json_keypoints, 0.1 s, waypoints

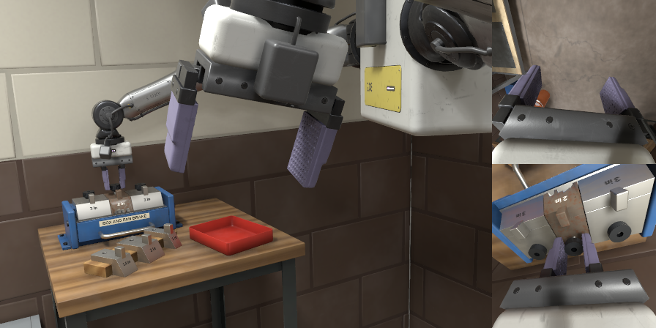R 658 -355 123, 0 0 -100, 94 33 0, 27. L 328 452 310, 28 -16 -95, -93 -30 -23, 94. Base. Camera 327 812 371, 0 -98 -18, -100 1 -5
{"right": {"points": [657.7, -355.3, 243.0, 635.5, -362.5, 123.0, 679.5, -347.2, 123.1]}, "left": {"points": [293.8, 470.9, 423.5, 274.9, 434.8, 297.1, 380.7, 468.6, 323.0]}, "base": [0.0, 0.0, 0.000]}

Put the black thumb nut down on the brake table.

{"right": {"points": [657.2, -355.6, 258.1, 639.5, -361.0, 138.0, 675.5, -348.7, 138.2]}, "left": {"points": [293.4, 470.6, 424.1, 274.6, 434.4, 297.7, 380.3, 468.2, 323.6]}, "base": [-0.1, 0.0, 0.000]}
